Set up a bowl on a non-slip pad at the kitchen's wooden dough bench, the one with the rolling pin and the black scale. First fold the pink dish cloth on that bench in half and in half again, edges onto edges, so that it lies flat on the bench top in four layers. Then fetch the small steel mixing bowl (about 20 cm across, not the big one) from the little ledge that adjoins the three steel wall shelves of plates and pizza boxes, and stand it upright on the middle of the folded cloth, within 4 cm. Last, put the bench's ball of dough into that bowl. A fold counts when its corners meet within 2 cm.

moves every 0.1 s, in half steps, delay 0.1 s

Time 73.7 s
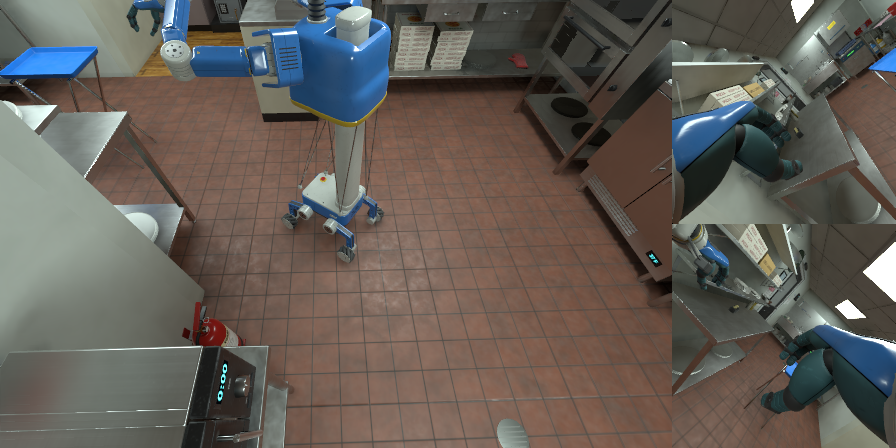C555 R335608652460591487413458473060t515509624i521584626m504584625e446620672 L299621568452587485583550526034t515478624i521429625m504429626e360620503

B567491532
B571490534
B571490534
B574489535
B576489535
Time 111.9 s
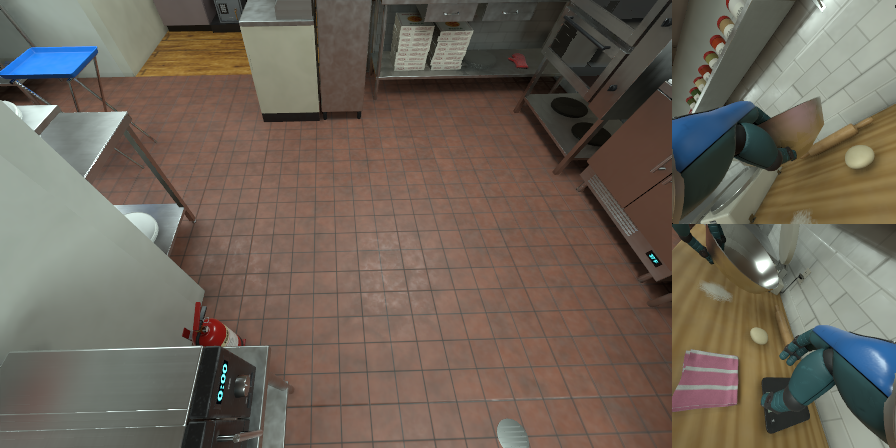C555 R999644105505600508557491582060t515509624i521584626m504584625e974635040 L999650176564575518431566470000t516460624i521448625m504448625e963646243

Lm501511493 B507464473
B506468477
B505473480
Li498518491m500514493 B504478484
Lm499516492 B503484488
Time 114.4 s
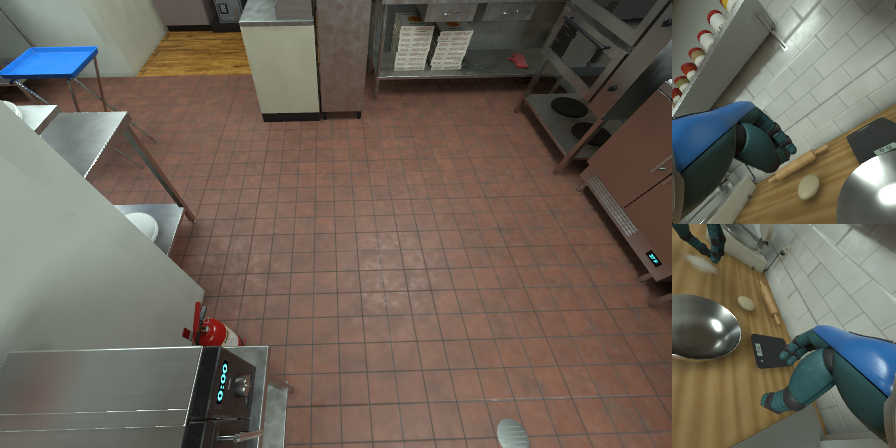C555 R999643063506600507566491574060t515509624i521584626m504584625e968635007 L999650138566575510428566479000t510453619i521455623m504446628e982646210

L488506490t504506502i501494502m501502499e501518487
L476516477501502502500t503513503i502487503m500495500e481602456
L470524473501502504500t503521503i503480503m500488501e467636440
L465534470502500506500t502521502i502482502m500485501e452644428
L455540459502500506500t501513501i500486500m500486500e448622419
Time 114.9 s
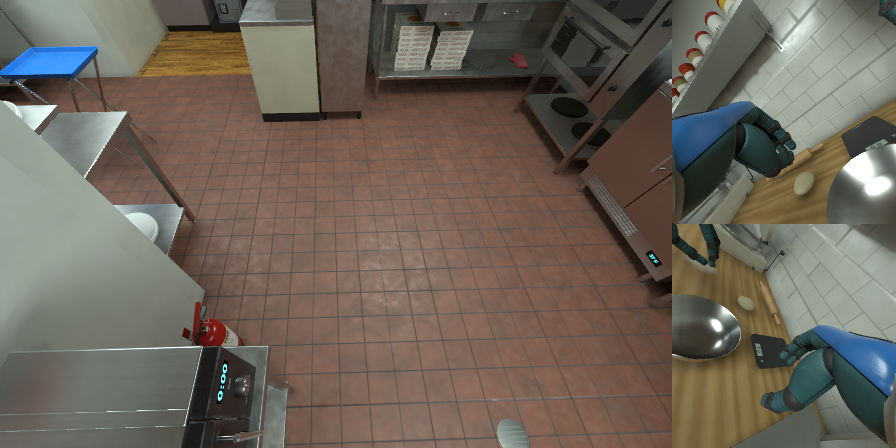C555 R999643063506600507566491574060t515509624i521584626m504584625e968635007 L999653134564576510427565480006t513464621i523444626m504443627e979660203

L444548448502502506500m500493498e442610415
L443550445502502506500t501501501i498497499e443588421
L443552445502502506500e444572429
L443552445502502506500e446560437
L444550446502502506500t501499501e448548442
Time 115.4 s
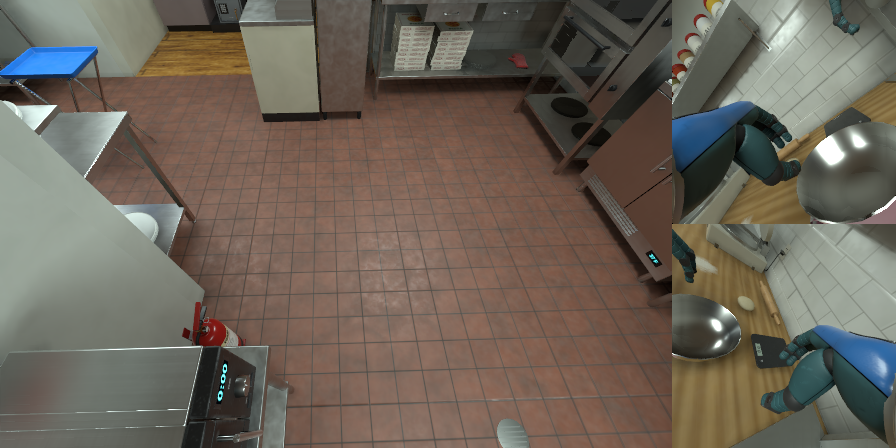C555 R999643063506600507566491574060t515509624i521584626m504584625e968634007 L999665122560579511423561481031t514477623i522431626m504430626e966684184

L446548448502502506500e451540448
L454540457502502506500t501499501m500500499e451534456
L464532467500502506500e452532463
L477518479e463522475
L488508492e481512488
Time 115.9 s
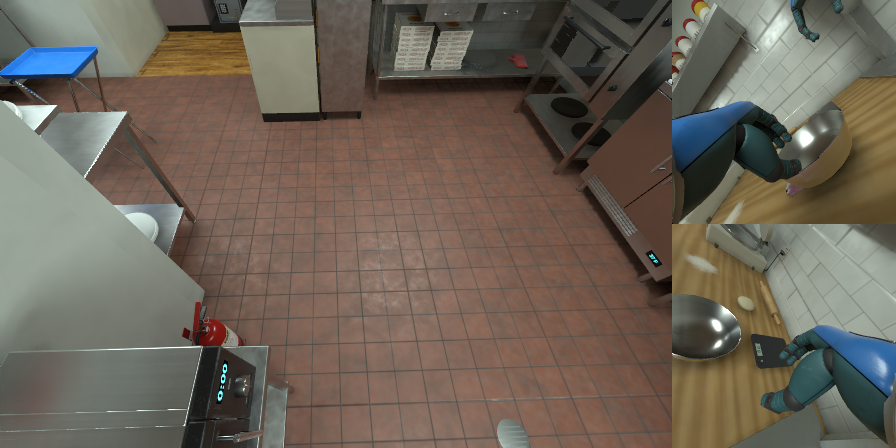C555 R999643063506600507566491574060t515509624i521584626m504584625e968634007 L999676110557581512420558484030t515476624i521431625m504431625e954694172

hold
hold
hold
hold
L508512504e482512504
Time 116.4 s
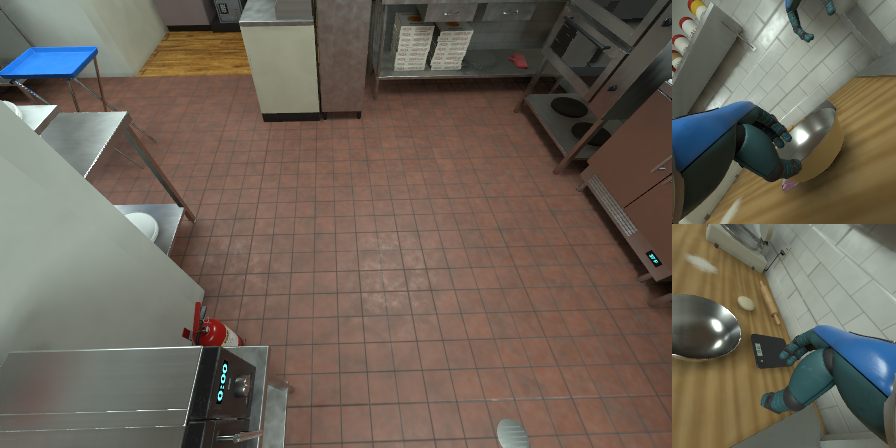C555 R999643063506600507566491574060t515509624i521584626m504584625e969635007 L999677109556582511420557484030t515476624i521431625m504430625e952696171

L519530506e467520508
L526540507e467520515
L524540506
L522540507
L520542507
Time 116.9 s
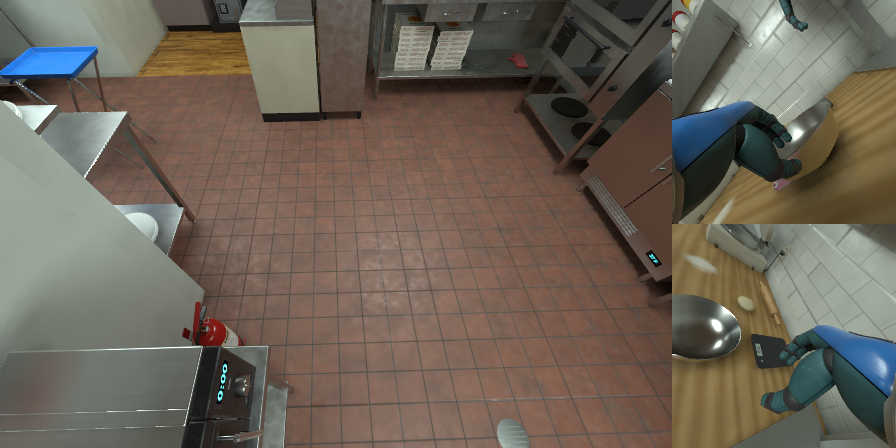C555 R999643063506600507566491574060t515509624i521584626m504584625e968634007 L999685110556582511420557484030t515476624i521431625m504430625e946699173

L519538506
L519538506
L519538506
L520540507e503500518
L517536506e514494520
